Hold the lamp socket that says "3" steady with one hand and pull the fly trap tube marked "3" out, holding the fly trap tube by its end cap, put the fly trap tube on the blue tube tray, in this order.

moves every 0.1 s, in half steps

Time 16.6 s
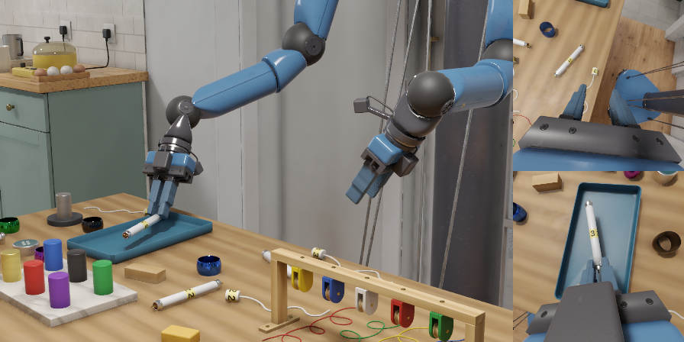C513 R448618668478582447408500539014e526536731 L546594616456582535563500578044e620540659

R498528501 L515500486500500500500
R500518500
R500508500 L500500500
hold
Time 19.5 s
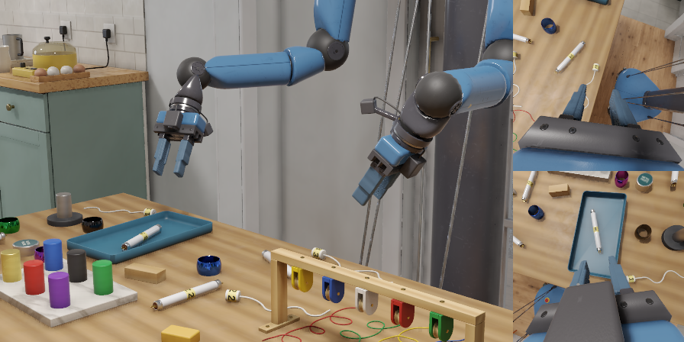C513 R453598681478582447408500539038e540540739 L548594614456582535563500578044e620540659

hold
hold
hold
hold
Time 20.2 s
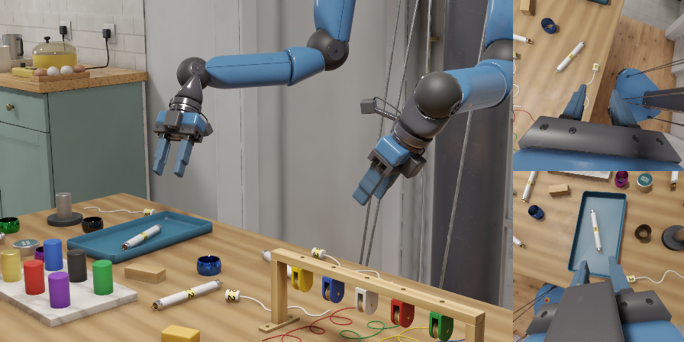C513 R453598681478582447408500539038e540540739 L548594614456582536563500578044e620540659

done
